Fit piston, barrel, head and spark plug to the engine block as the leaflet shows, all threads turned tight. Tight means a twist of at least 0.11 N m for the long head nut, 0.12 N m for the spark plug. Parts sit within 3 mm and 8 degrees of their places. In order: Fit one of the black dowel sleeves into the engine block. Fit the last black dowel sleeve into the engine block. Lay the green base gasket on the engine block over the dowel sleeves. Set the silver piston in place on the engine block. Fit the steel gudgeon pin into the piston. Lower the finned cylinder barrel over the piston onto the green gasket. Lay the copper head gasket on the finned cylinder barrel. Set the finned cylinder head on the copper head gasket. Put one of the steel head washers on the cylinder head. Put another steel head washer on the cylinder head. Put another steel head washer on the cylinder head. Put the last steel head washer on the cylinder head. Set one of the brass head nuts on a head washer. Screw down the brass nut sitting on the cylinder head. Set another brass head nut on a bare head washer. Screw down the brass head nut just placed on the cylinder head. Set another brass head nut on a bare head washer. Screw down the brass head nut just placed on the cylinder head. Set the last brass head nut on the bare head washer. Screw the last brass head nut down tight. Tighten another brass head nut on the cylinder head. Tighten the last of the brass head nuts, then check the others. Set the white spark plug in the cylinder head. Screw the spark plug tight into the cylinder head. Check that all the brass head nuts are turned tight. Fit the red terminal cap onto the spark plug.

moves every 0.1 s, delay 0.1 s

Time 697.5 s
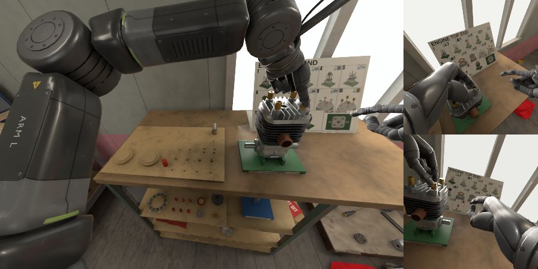C539 R592555306468582547530462587000t533578594i529610621m505540564r490538559l478537555e624519187 L561539325547586482462501407000t517464624i517448625m507454563r490457556l477458551e450505310 E525530

Lt499491498i501506498m499502510r500503510l502503508
Lt500480493i503517493m499502508r500503507l502502506
Lt502468486i506528485m499501502r500501502l501501502
Lt502467485i505529484
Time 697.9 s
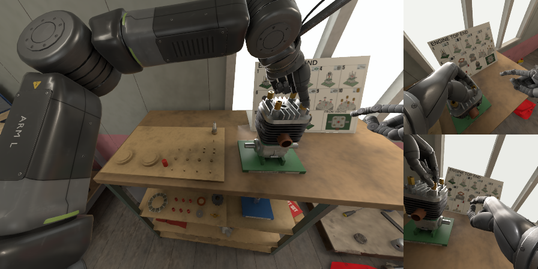C539 R592555306468582547530462587000t533578594i529610621m505540564r490538559l478537555e624519188 L562539325547586482462501407000t517464625i517446625m506456571r490460563l479461556e450505310 E525530

Lm500500497r500500497l500499498
Lm500500497r499500497l501499498
Lm500500497l501499498
Li506529484m500500497r500499498l500499498
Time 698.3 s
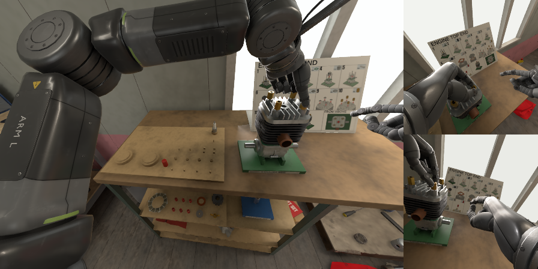C539 R592555306468582547530462587000t533578594i529610621m505540564r490538559l478537555e624519188 L562538325547586482462501407000t517463625i517447625m506455568r490459559l478459554e450505310 E525530

Lm500500497r500499498l500499498
L499505499t501476490i504520490m500501500r500500501l501500500
L499503500t500493498i501505498m500501503r500501503l501501502
L498500500t499501500i500497500m500501505r500501505l501501504
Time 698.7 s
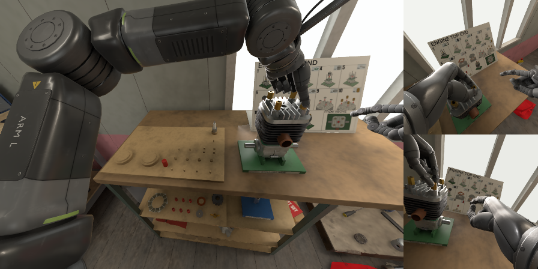C539 R592555306468582547530462587000t533578594i529610621m505540564r490538559l478537555e624519188 L561538325547586482462501407000t517464625i516447625m507455566r490459558l478459552e450505310 E525530

L499500500499500501500t499504500i500494500m500501504r500500504l501501504
Lt498508499i498488500m500501504r500500504l501501504
Lt498511499i498487500l500500502
Lt499508499i499492500m499500502r500500502l500500502
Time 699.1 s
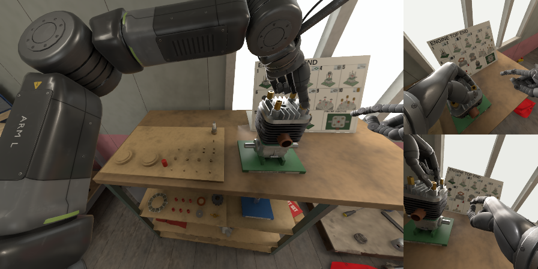C539 R591555306468582547530462587000t533578594i529610621m505540564r490538559l478537555e624519187 L561539325546587481462500407008t516470624i516438625m507457572r490460564l479460557e450505310 E525530

Lt500503500r500500502
Lt500499500m500500501
Lm500500501l500501501
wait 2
L499501498500496500500t500501500
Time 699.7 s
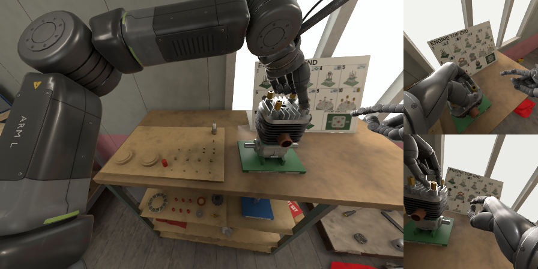C539 R591555306468582547530462587000t533578594i529610621m505540564r490538559l478537555e624519187 L561539325546587481462500407015t515474624i515432625m506456574r490460566l478461560e450505310 E525530

L500503497500493500500t500495499i500505499m500500499
L501504496500491500500t500499500i500501500m500500501
L500503497501492500500t501494499i501506499m500500499r500500499l501500499
L499502498t500502501i500498501m500500501r499500500l501500500
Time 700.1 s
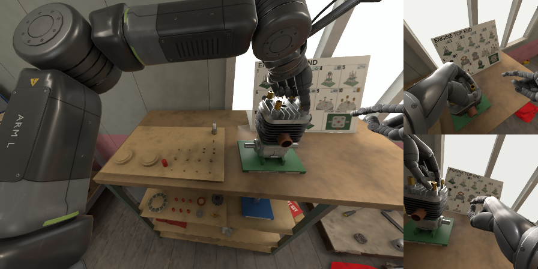C539 R591555306468582547530462587000t533578594i529610621m505540564r490538559l478537555e624519187 L562540324548587485471500404012t515472624i515434625m506457574r490460566l478461560e451503308 E525530

Lt500502501
Lr500500501
hold
hold
Lt500494500i500506500
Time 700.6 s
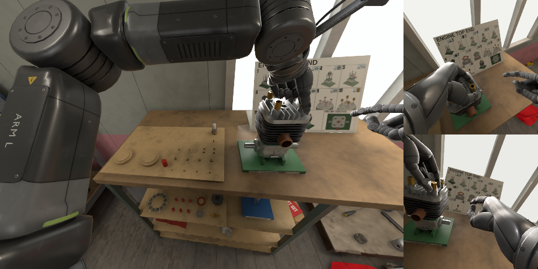C539 R591555306468582547530462587000t533578594i529610621m505540564r490538559l478537555e624519187 L562541324548587487473501404014t515473624i515433626m506457575r490460566l479461560e452502308 E525530

L498498499
Lt500494500i500507500
Lt500495500i501507500
Lt500495500i501507500
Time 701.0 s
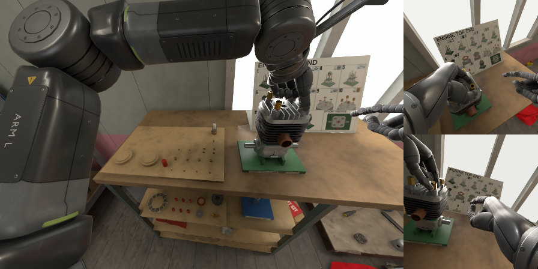C539 R591555306468582547530462587000t533578594i529610621m505540564r490538559l478537555e624519187 L562541324548587487473501404004t515467625i515439626m506457575r490460566l479461560e452502308 E525530

Lt500499500i500504499
Lt501490496i502512495m500500498r500500498l500500499
Lt502480492i504522491m500500497r500500497l500500497
Lt503473488i505527487m500500497r500500497
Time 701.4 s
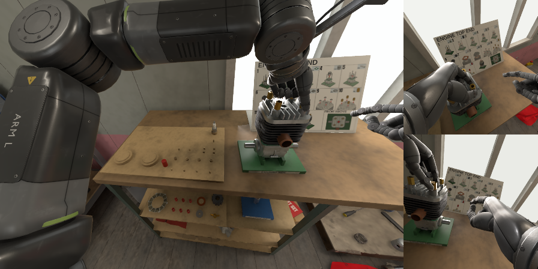C539 R591555306468582547530462587000t533578594i529610621m505540564r490538559l478537555e624519187 L562541324548587487473501404002t515466624i516442626m506456574r490460565l479461559e452502308 E525530

Lm500500497r500500497l501500497
Li502527487m500500497r500500497
Lm500500497r500500497l501499498
Lm500500497r500500497l500499498
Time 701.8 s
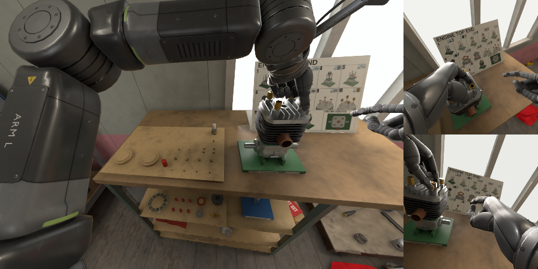C539 R591555306468582547530462587000t533578594i529610621m505540564r490538559l478537555e624519187 L562541324548587487473501404000t514464624i517442626m506456570r490460561l479461555e452502308 E525530

hold
Lt505475489m500500497r500499497l500500498
L498499500500502500500
L498498500500505500500m500500497l500499498
L499498500500509500500
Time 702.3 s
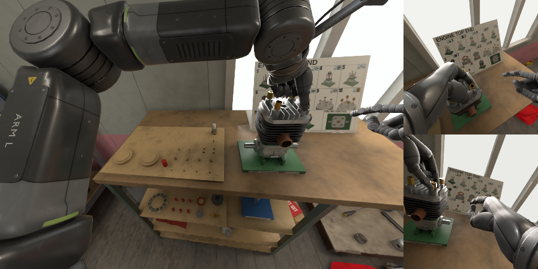C539 R591555306468582547530462587000t533578594i529610621m505540564r490538559l478537555e624519187 L562541324548587486471501404000t515465624i517442626m506456566r491459558l479460552e452502308 E525530

L499498501500513499500m500499498r499499499e494509507
L499498501499517499500
L499498501500520500500m500499499r499499499l500499499
L499498501500520500500
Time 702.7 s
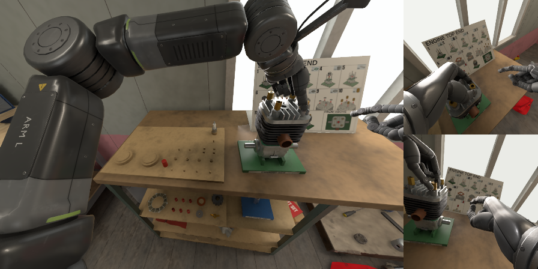C539 R591555306468582547530462587000t533578594i529610621m505540564r490538559l478537555e624519187 L562541324543587475450500413001t516465624i517442626m506455563r490458556l478459551e449508312 E525530

L499498500500518500500
L499498500500514499500t504474489r500499500
L499498499500511499500
L500502498500507500500t502477490i504524488
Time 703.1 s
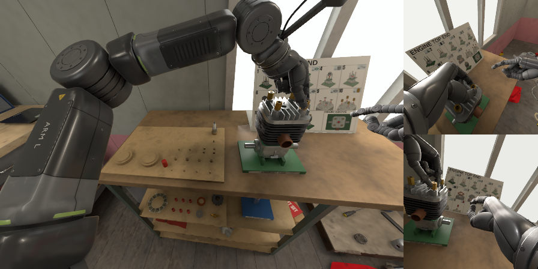C539 R592555306468582547530462587000t533578594i529610621m505540564r490538559l478537555e624519187 L562539325538586467434501425000t517462623i517445625m507454564r490458556l478458551e449515316 E525530

hold
hold
hold
hold
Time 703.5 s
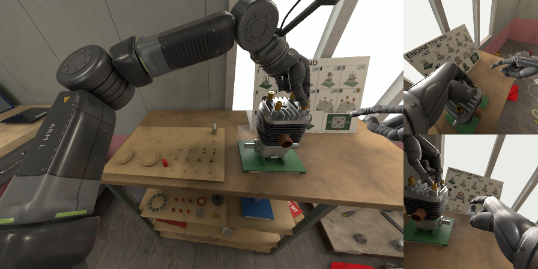C539 R592555306468582547530462587000t533578594i529610621m505540564r490538559l478537555e624519187 L562539325538586467432502427000t517462623i516445625m507455563r490457556l478458551e449516316 E525530

hold
Lt501477490
Ll501500500
hold
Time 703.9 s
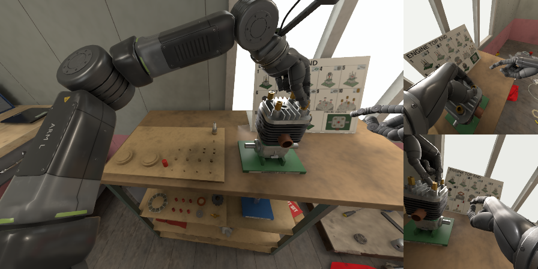C539 R592555306468582547530462587000t533578594i529610621m505540564r490538559l478537555e624519187 L562539325538586467432502427000t517462623i516446625m507454564r490457556l478458551e449516316 E525530

hold
hold
Lt502476490
hold
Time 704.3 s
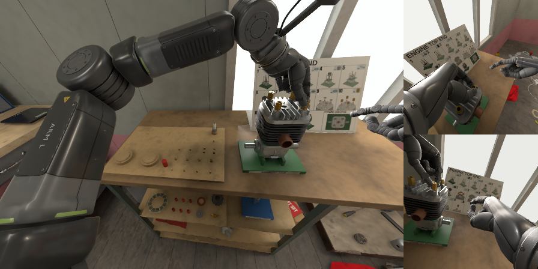C539 R592555306468582547530462587000t533578594i529610621m505540564r490538559l478537555e624519187 L562539325538586467432502427000t516462623i516446625m507454564r490457556l477458551e449516316 E525530

hold
hold
Li505525488
hold
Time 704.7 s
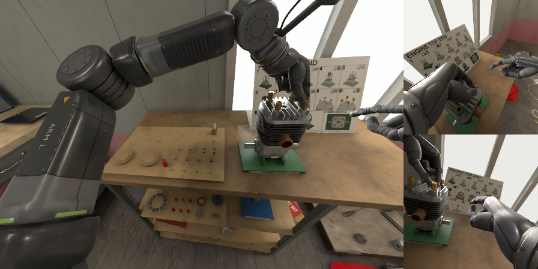C539 R592555306468582547530462587000t533578594i529610621m505540564r490538559l478537555e624519187 L562539325538586467432502427000t516462623i516446625m507455564r490457556l477458551e449516316 E525530

hold
hold
hold
Lt503475490i505526487
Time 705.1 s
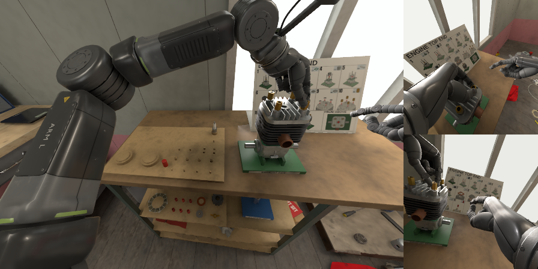C539 R592555306468582547530462587000t533578594i529610621m505540564r490538559l478537555e624519187 L562539325538586467432502427000t516462623i516445625m507454564r490457556l477459551e449516316 E525530

hold
L499504498t502479491i504522489m500501500l501500501
L498501499t501491496i501509495m500502504r500501504l501501504
L498500499t500507500i499493499m500502508r500503507l501502506
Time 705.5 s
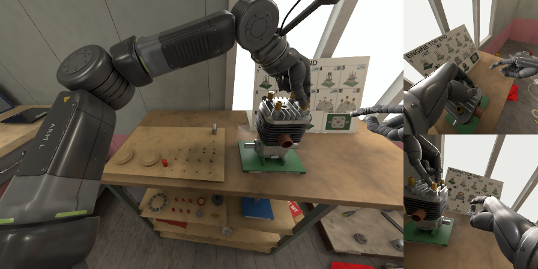C539 R592555306468582547530462587000t533578594i529610621m505540564r490538559l478537555e624519187 L562539325538586467432502427000t515462624i517446625m507455564r490457556l477459551e449515316 E525530

L498500499t500512501i498487500m499500506r500501506l501501505
L498499499500500501500t500513501i499486501m499500503r500501506l500500503
Lt500508501i499491501m500500502r500500502l500500502
Lt500502500i500498500m500500502r500500502
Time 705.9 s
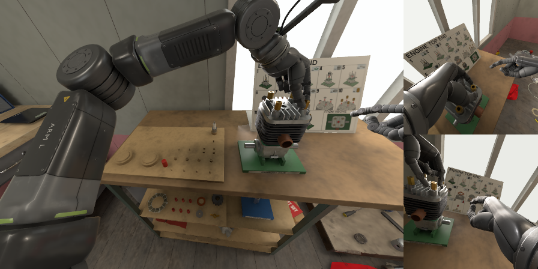C539 R591555306468582547530462587000t533578594i529610621m505540564r490538559l478537555e624519187 L562539325536587466431500427014t515474624i515432625m506456571r490460565l478460557e449515316 E525530

Lm500500502r500500501l501500501
Lt500499500i500501500m500500502l501500501
hold
Ll500501501
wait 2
L499500499500496500500t500497500i500503500
L498500499500491500500t501493498i501507498m500500498r500500498l501500498
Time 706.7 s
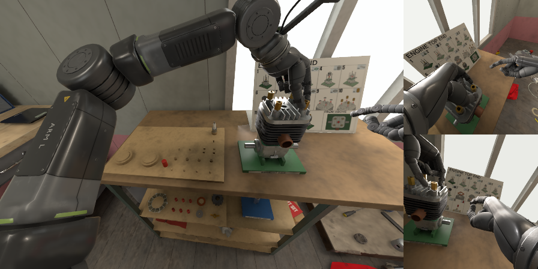C539 R591555306468582547530462587000t533578594i529610621m505540564r490538559l478537555e624519187 L562539325536587466432500427015t515474624i515432625m506456574r490460566l478461560e450515316 E525530

L498499498500485499500t499500500i500501500m500500501r500500501l501500500e497482490
L497499498500481499500t499502500i499498500m500500501r500500501
L498500497500476500500r500500501l500500501
L498501496500472501500
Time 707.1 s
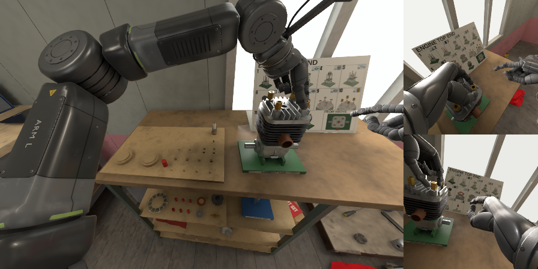C539 R591555306468582547530462587000t533578594i529610621m505540564r490538559l478537555e624519187 L562539325542587473446501416012t515472624i515434625m506457574r490460566l479461559e449509312 E525530

L499500496500470500500t500501500
L499500496500470500500
L499500497500471500500e523477477
L499500497500472500500
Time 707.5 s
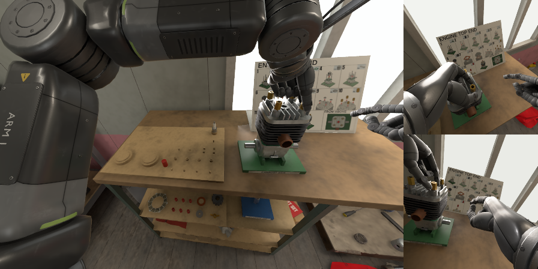C539 R591555306468582547530462587000t533578594i529610621m505540564r490538559l478537555e624519187 L562540324549587491482500402014t515473624i515433625m506456575r490460566l479461560e454499305 E525530

L499500497500475499500
L499500497500479500500
L498500498500485500500
L498499498500489500500
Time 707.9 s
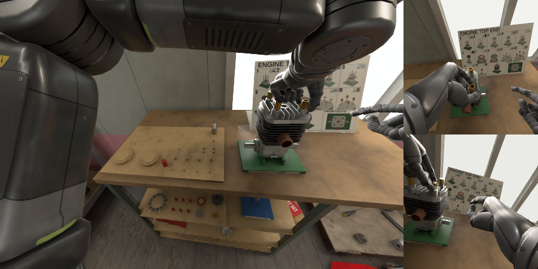C539 R591555306468582547530462587000t533578594i529610621m505540564r490538559l478537555e624519187 L562540324549586509517500401014t515474624i515433625m506456575r490460566l479461560e463493297 E525530

Le508501499
L499499499500498500500
hold
hold
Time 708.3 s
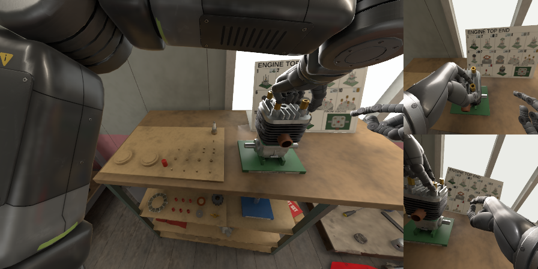C539 R591555306468582547530462587000t533578594i529610621m505540564r490538559l478537555e624519187 L562540324548587514527500404014t515474624i515433625m506456575r490460566l479461560e466493296 E525530

hold
L498499500t500496500i500504500
hold
L498499501
Lt500497500i500504500
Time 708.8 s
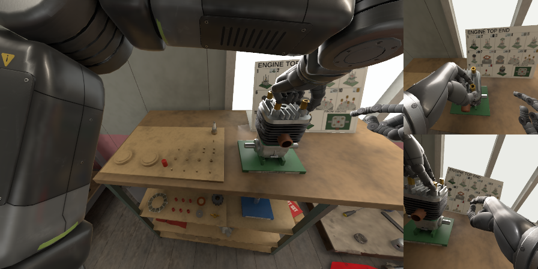C539 R591555306468582547530462587000t533578594i529610621m505540564r490538559l478537555e624519187 L562540324548587514527500404009t515470624i515436625m506456575r490460566l479461560e466493296 E525530

hold
Lt500497500i500504500
Lt500497500i500504500
Lt500497500i500504500
